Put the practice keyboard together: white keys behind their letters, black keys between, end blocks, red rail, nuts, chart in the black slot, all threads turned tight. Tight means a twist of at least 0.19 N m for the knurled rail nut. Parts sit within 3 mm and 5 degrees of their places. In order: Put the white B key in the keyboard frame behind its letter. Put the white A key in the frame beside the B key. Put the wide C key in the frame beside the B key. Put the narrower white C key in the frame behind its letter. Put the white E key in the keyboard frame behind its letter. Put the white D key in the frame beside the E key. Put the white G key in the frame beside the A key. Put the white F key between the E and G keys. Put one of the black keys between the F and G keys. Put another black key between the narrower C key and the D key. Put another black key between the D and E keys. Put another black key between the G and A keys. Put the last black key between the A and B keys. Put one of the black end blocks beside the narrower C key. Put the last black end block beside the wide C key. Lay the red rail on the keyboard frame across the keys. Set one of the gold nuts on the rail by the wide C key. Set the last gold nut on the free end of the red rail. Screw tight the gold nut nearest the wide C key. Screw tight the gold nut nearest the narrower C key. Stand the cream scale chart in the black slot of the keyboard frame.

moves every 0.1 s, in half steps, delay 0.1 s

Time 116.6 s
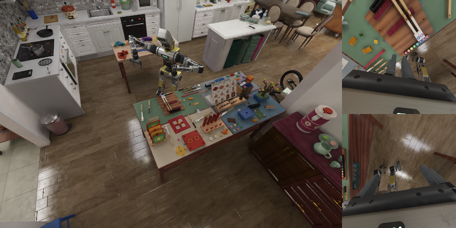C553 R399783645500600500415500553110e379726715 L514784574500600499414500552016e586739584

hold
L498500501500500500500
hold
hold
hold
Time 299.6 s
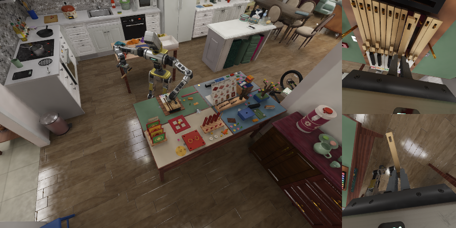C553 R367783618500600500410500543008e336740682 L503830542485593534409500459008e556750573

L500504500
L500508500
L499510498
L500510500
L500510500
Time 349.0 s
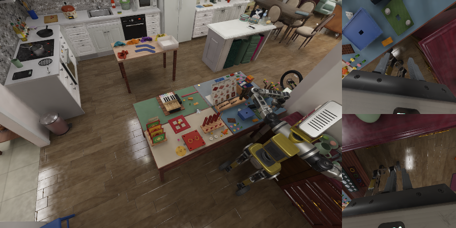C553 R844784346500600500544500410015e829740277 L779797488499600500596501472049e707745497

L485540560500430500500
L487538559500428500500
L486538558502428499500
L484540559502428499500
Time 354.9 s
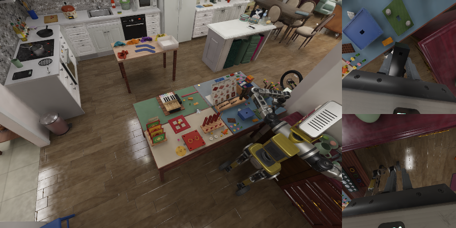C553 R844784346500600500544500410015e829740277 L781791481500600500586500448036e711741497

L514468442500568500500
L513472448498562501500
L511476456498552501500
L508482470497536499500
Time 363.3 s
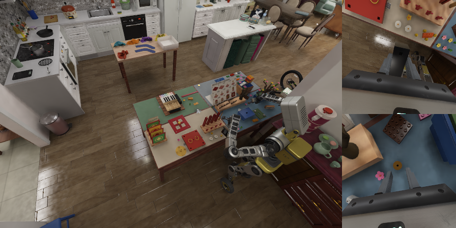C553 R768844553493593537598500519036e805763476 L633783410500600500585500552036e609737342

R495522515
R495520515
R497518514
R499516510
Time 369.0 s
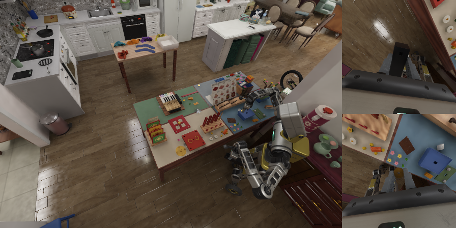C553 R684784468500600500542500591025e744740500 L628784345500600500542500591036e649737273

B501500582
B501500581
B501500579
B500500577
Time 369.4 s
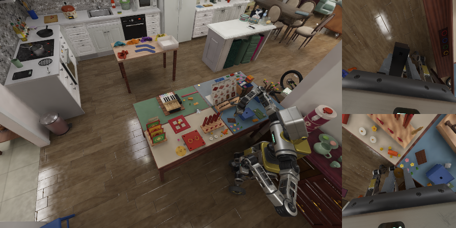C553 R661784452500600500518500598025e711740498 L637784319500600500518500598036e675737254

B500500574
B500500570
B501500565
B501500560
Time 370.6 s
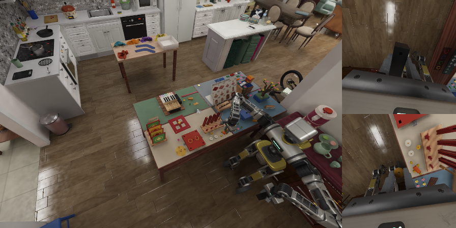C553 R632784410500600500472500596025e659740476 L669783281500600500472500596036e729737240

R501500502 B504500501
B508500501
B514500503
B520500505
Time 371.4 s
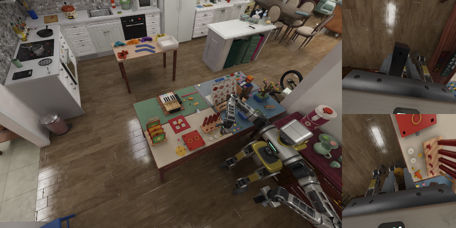C553 R617783404500600500470500595025e641741469 L658783275500600500470500595036e716737235

B546500510
B550500511
B554501512
B558501513
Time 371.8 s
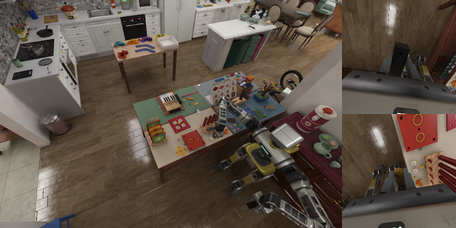C553 R596783394500600500467500594025e616740460 L641783267500600500467500594036e700737228

B561501513
B564501514
B566501515
B569501515
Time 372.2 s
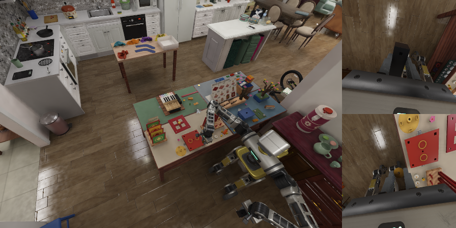C553 R569783380500600500463500593025e586740446 L619783254500600500463500593036e679737218

B571501515
B572501516
B572501516
B573501516
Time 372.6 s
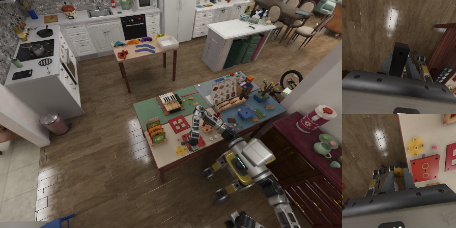C553 R539784362500600500459500591025e552741429 L594784239500600500458500591036e656737206

B573501516
B572501516
B571501516
B570501515
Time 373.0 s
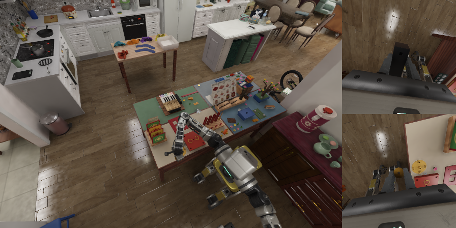C553 R509784343500600500454500589025e519741411 L570784223500600500454500589036e634737193

B568501515
B566501514
B563501514
B560500513
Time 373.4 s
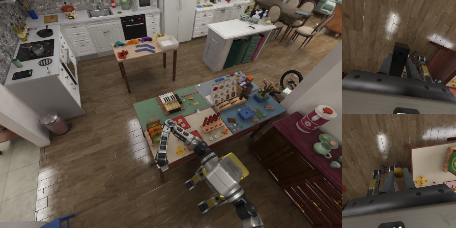C553 R482783324500600500450500587025e490740392 L549784207500600500450500587036e614737180

B556500513
B553501512
B549501510
B544500509
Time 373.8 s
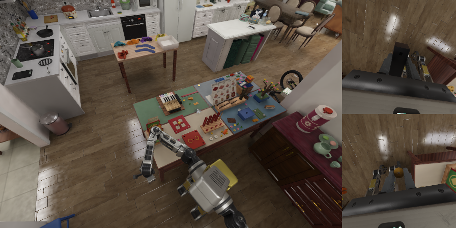C553 R460784307500600500447500585025e466740376 L532784193500600500447500585036e598737168

B539500509
B534500508
B529500506
B524500505
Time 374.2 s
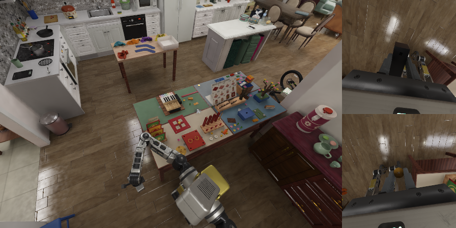C553 R446784295500600500445500584025e451740365 L520784183500600500444500583036e588737161

B518500504
B512500503
B507500502
B503500499
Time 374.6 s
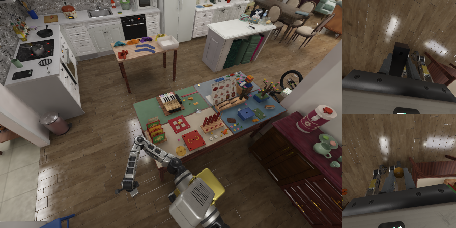C553 R440784290500600500444500583025e446740361 L515784178500600500444500583036e584737158

B504500495
B509500489
B516500482
B522500476
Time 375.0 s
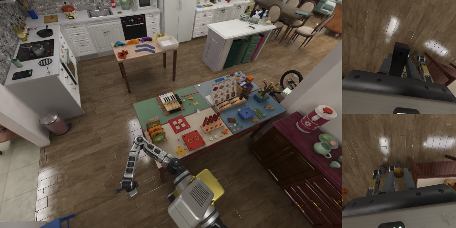C553 R438783291500600500446500584025e445741362 L511783178500600500445500584036e577737155

R498500501 B528499470
L498498501 B533499464
B537499458
B542498453
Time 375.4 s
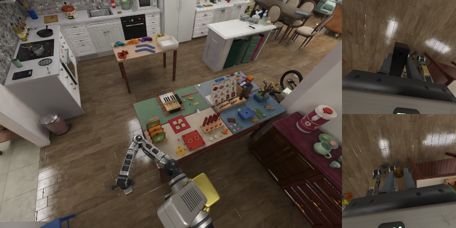C553 R428783296500600500455500589025e442741366 L490783176500600500454500589036e551737145

B546498448
R498502501 L498500501 B550497443
L498500501 B554497439
B558497435
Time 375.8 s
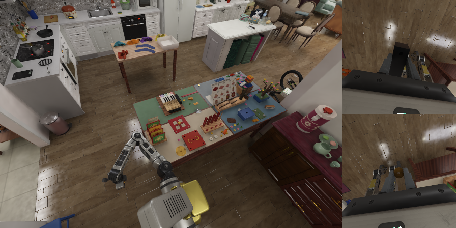C553 R414783305500600500470500595025e439741373 L454783177500600500469500595036e508737137

B561496431
R501500502 B564495428
L499498503 B567495425
R499500503 B569495422
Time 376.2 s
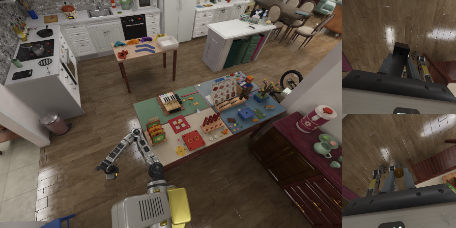C553 R398783321500600500491500600025e437741382 L409783187500600500490500600036e452737136

B570495420
B571495419
B572495419
B573494418
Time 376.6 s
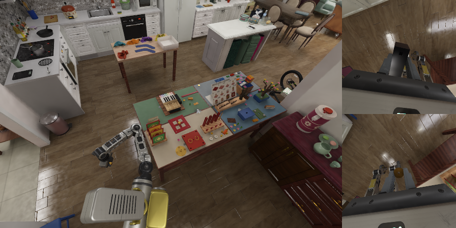C553 R384783343500600500516500599025e436741393 L362783210500600500515500599036e391737151

B573494418
B573495418
B572495419
B570495421
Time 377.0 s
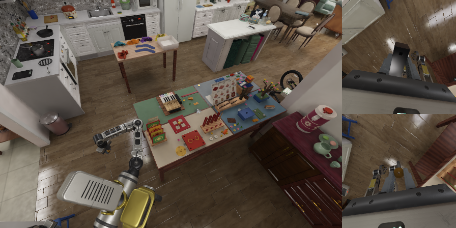C553 R375783369500600500540500592025e439741403 L321783245500600500539500592036e334737180

B568495423
B566495425
B564495428
B561496431
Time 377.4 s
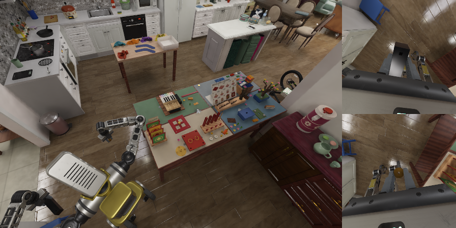C553 R373783394500600500560500580025e443741412 L292783286500600500560500580036e290737219

B558497435
B554497439
B550497443
B546498448
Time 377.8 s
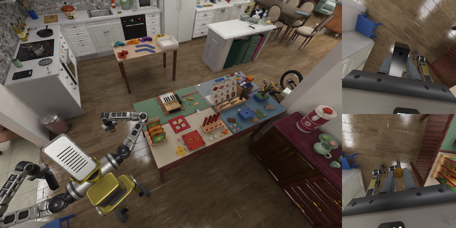C553 R376783414500600500575500567025e448741419 L275784325500600500574500567036e261737258

B541499453
R499498498 B536499459
L501498497 B531499465
B527499470
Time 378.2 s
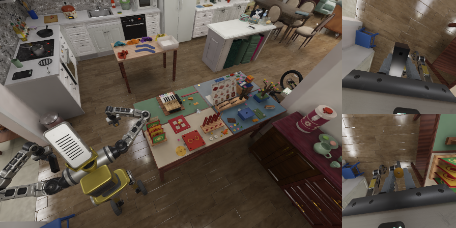C553 R381783428500600500583500556025e452741422 L268784353500600500583500556036e246737287

B521499476
R499500498 B516500483
R499500498 L500498496 B510500489
hold
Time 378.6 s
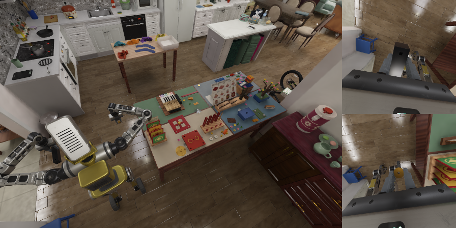C553 R383784435500600500587500550025e454741424 L266783368500600500586500551036e241737301

B503500498
B507500499
B513500498
B520500497
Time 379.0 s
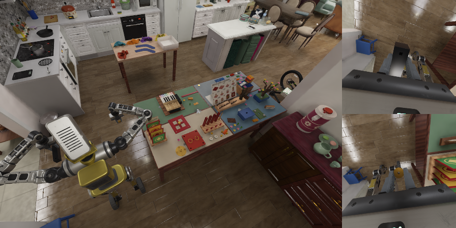C553 R383783436500600500587500549025e453741426 L266783370500600500587500550036e239737304

B526500495
B532500494
B537500494
B542500493
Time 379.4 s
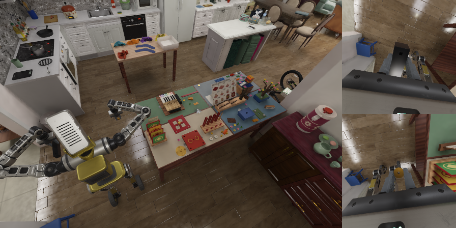C553 R379783447500600500588500548025e448741437 L260783382500600500587500549036e232737318

B546500492
B551499491
B555499490
L501500502 B559499490
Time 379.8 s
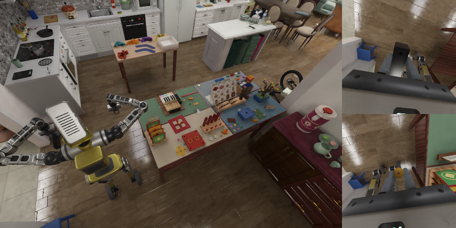C553 R371783465500600500589500546025e440741454 L251783403500600500589500546036e222737341

B562500489
B565500489
B568499488
B570499488
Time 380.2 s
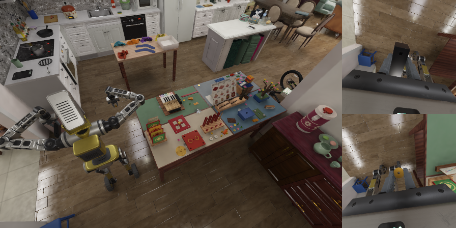C553 R362783489500600500590500543025e431741476 L241783432500600500590500543036e208737371

B571499488
B572499488
B573499487
B573499487
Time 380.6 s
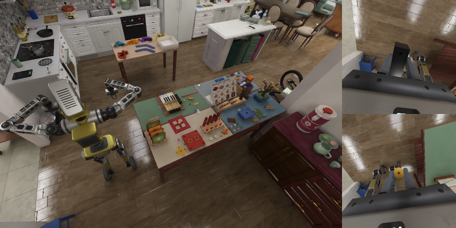C553 R354783517500600500592500539025e421741502 L230783464500600500592500540036e195737405

B572499488
B570500488
B569500488
B567499488
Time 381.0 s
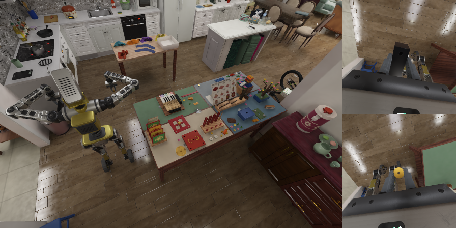C553 R346784546500600500593500536025e413741527 L220784497500600500593500536036e183737439

B565499489
B562499490
B559500490
B554500490
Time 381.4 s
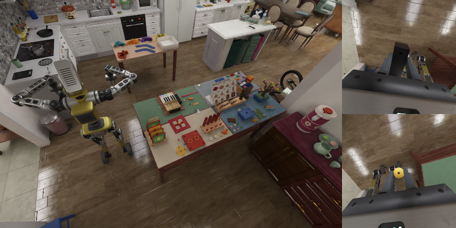C553 R340784571500600500595500533025e406741550 L212784527500600500594500533036e173737469

B550500491
B546499492
B541499493
B535500494
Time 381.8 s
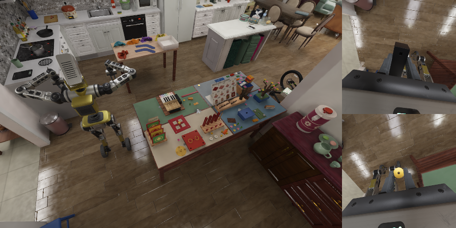C553 R336784591500600500595500530025e402741567 L207784550500600500595500531036e167737492

B530500495
B525500496
B519500497
B512500498
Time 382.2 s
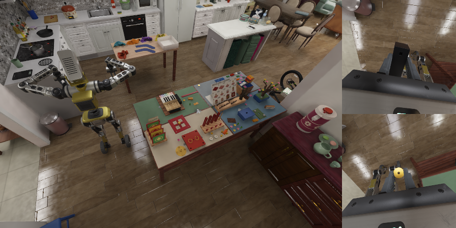C553 R333784602500600500596500529025e399741576 L204784563500600500596500529036e164737504

B506500499
B503500498
B504500495
B509500490
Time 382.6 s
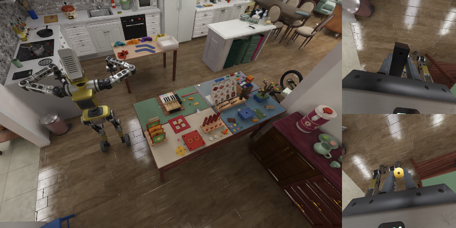C553 R333783604500600500596500528025e399741577 L204783566500600500596500529036e163737508

B514500484
B519500478
B524499473
B529499468
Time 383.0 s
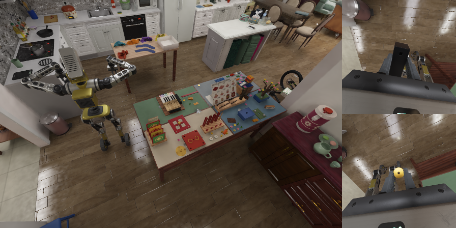C553 R337783608500600500597500523025e402741578 L206783577500600500597500523036e162737523

B533499463
L501500502 B537499458
R502500499 B541498453
B544498449
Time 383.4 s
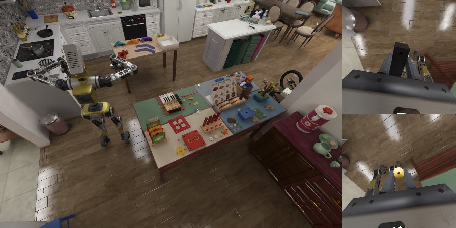C553 R346783617500600500599500511025e407741579 L212784602500600500599500512036e162737556

L501498502 B548497445
L501498502 B552497440
B556497436
B558497433
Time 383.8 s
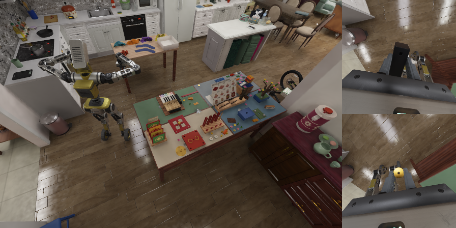C553 R361783627500600500600500493025e415741579 L227783636500600500600500494036e170737601

B561496430
R502500499 B564495427
B566495424
B568495422
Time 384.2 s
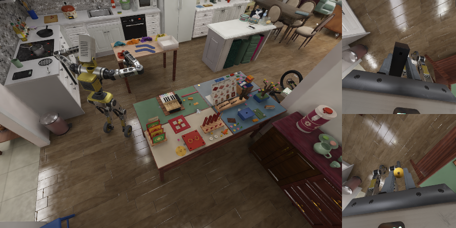C553 R382783637500600500596500472025e425741578 L253783675500600500596500473036e190737653

B570495420
B571495419
B572495417
B573494416
